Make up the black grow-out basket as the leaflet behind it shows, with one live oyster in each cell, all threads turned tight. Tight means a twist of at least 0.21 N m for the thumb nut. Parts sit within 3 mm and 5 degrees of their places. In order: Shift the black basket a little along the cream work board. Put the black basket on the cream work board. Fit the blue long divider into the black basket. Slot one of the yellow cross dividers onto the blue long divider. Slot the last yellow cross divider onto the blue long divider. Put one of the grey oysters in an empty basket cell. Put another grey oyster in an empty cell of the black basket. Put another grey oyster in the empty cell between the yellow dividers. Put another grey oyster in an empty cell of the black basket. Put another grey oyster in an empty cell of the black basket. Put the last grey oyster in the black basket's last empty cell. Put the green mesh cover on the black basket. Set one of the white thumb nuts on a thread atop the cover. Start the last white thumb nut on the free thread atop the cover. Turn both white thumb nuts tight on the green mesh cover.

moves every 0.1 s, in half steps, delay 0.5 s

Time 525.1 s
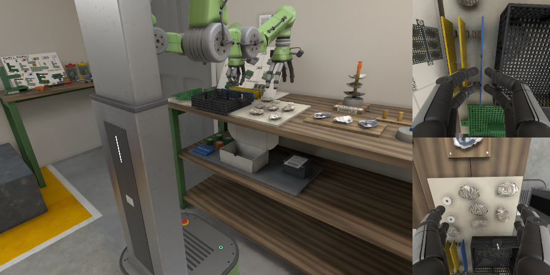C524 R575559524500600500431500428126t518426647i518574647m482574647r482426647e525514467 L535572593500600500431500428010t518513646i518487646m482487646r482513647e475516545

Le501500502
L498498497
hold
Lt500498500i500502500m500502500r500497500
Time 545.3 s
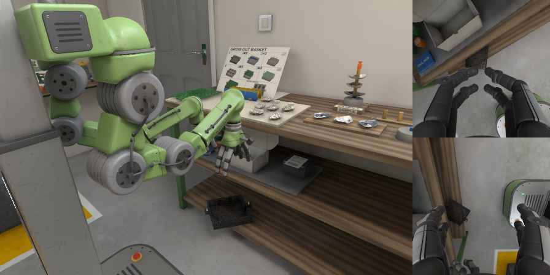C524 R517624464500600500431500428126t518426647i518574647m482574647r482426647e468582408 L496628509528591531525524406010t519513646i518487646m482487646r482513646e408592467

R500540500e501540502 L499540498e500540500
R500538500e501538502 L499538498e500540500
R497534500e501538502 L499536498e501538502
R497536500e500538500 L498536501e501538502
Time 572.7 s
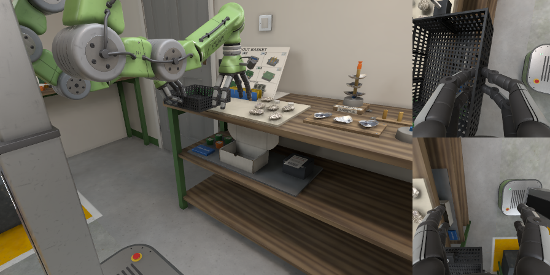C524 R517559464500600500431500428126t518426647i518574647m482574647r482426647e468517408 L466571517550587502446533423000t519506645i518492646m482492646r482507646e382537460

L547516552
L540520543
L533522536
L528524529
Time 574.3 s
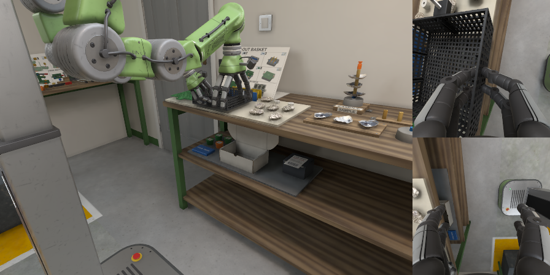C524 R517559464500600500431500428126t518426647i518574647m482574647r482426647e468517408 L495581548551586502446534423000t519506645i518492646m482492646r482507646e411531490

L498500497
L499504498
L499506498
L499504498
L499504498
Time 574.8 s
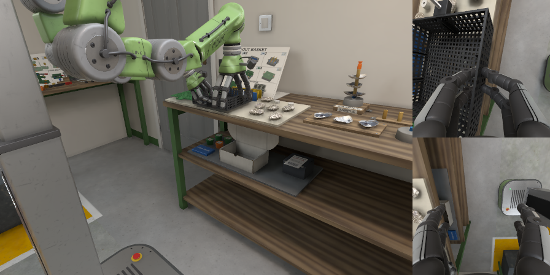C524 R517559465500600500431500428126t518426647i518574647m482574647r482426647e468517408 L495581548551586502446534423000t519506645i518492646m482492646r482507646e411531490

L497504500
L496504498
L498504497
L499504498
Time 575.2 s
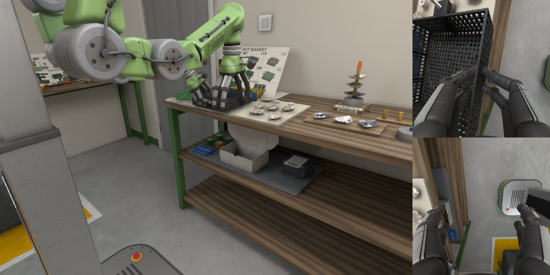C524 R517559464500600500431500428126t518426647i518574647m482574647r482426647e468517408 L495583548551586502446534423000t519506645i518492646m482492646r482507646e411531490

L499502498
hold
hold
L499500498500500500500t500489495i500523487m500524486r500480490
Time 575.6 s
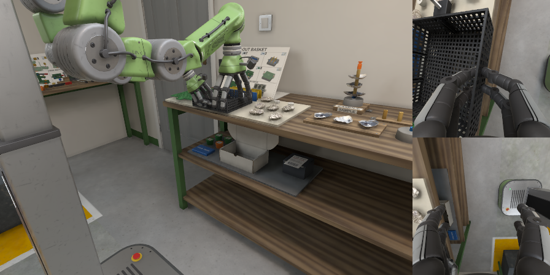C524 R517559464500600500431500428126t518426647i518574647m482574647r482426647e468517408 L495584548551586502446534423000t519506645i518492646m482492646r482507646e411532490

Lt499500500i500501500m500501500r500499500
Lt500501500i500499500m500499500r500501500
Lt500501500i500499500m500499500r500501500
Lt500502499i500499499m500499499r500502499
R499498498 Lt500503500i500499499m500499499r500503500
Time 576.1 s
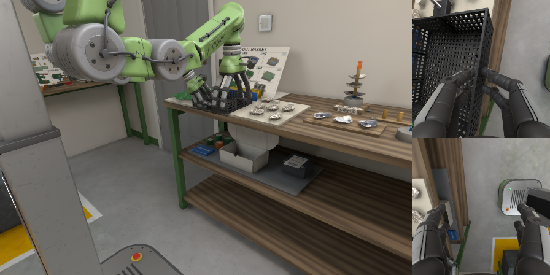C524 R517559464500600500431500428126t518426647i518574647m482574647r482426647e468517408 L495585548551586502446534423000t519506645i518492646m482492646r482507646e410532490

Lt500507500i500494499m500494499r500508500
Lt500506501i500493500m500494500r500507501
Li500495500
Lt500502501i500498500m500498501
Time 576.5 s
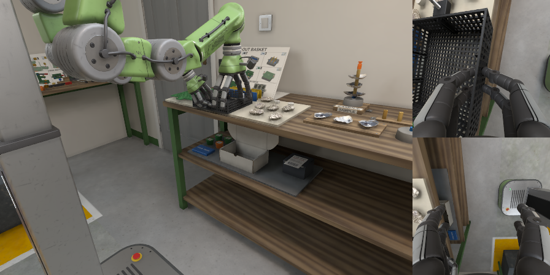C524 R517559464500600500431500428126t518426647i518574647m482574647r482426647e468517408 L495585548551586502446534423003t518508646i518489647m482490647r482509646e411532490

L499496498
L499484498
L499466498
L499446498
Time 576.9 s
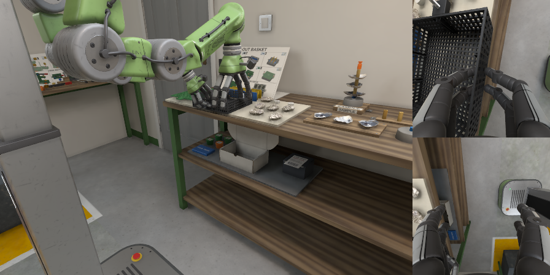C524 R517559464500600500431500428126t518426647i518574647m482574647r482426647e468517408 L495586548551586502446534423013t518514646i518485646m482485646r482515646e411532490

L497436495501500504500e508484504
L490448483499504523500e522474507
L482468468499506540500e541466510
Re501500502 L479478463500508549500e546456506
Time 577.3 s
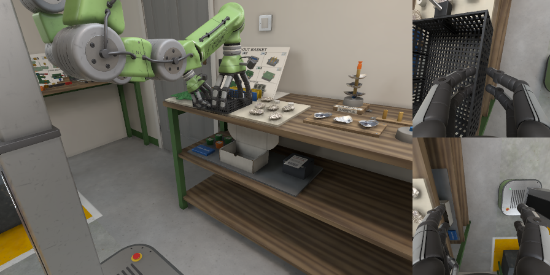C524 R517559464500600500431500428126t518426647i518574647m482574647r482426647e468517408 L495584548551586502446534423017t518516647i518483646m482483647r482516646e411532490

L478486462499508550500
L481488467500506544500
L483492473501506536500
L486492480500504524500
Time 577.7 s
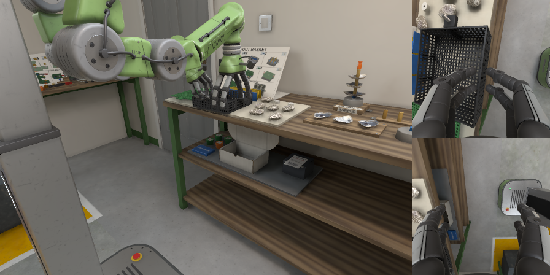C524 R517559464500600500431500428126t518426647i518574647m482574647r482426647e468517408 L494574546545589502443531424017t518516647i518483646m482483647r482516646e412528490

L489494488499502516500
L495496493
L498498497500500503500
hold
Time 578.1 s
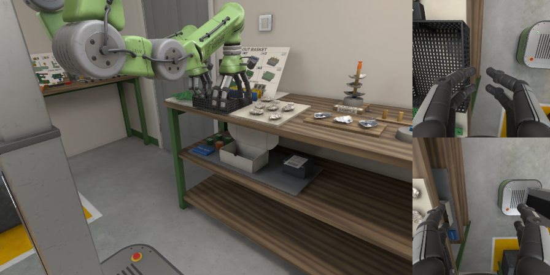C524 R517559464500600500431500428126t518426647i518574647m482574647r482426647e468517408 L489571538511599501432508427017t518516647i518483646m482483647r482516646e421520491

hold
hold
hold
B502500500
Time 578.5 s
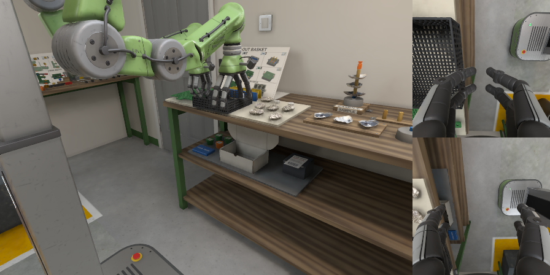C524 R517559464500600500431500428126t518426647i518574647m482574647r482426647e468517408 L487570536501600500431501428017t518516647i518483646m482483647r482516646e425516491

B507500500
B515501500
B524501500
B531501500
B538501500
B544502500
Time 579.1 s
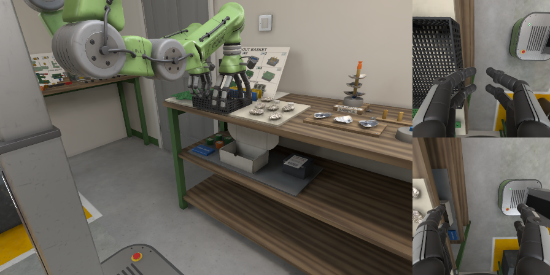C524 R517559465500600500431500428126t518426647i518574647m482574647r482426647e468517408 L487570536501600500431501428017t518516647i518483646m482483647r482516646e425516491

B548502500
B551502500
B553501500
B555502499
